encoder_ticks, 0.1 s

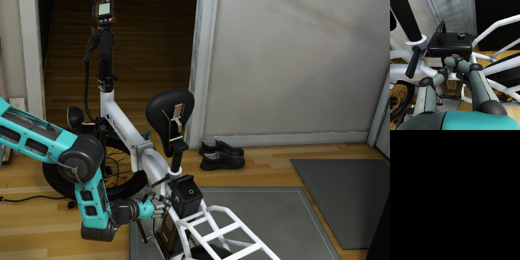R joints 18 104 75 -75 -45 26, 637 39 667, 89 43 -16, 38 -89 -24, 4, tips 0 -11 121, 19 -9 115, 0 9 124, -19 7 124. Camera 368 -1162 1612, 24 85 -48, 97 -22 9
2254,3226,2900,1196,1535,2343,4,0,-11,121,19,-9,115,0,9,124,-19,7,124

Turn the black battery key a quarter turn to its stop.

2298,3192,3027,1157,1561,2237,6,0,-12,121,19,-3,117,0,10,123,-19,9,123
